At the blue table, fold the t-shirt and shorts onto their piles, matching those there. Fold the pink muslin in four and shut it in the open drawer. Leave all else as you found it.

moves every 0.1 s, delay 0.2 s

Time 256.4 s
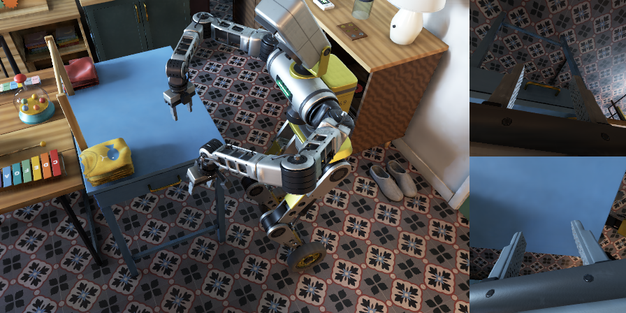C549 R446761528500600500573500568061e466707597 L467766443477597509418486445060e534689397

hold
hold
hold
hold
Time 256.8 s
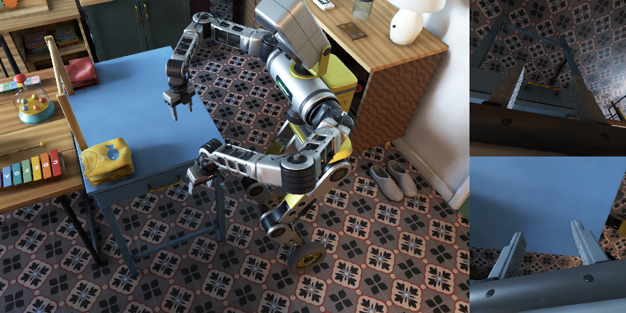C549 R446761528500600500573500568061e466707597 L467766443477597509418486445060e534689397

hold
hold
hold
hold
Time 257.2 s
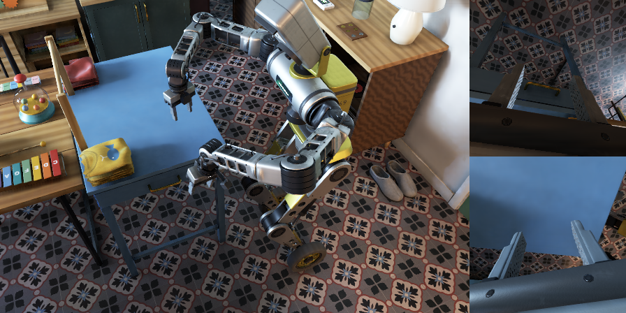C549 R446761528500600500573500568061e466707597 L467766443477597509418486445060e534689397

done
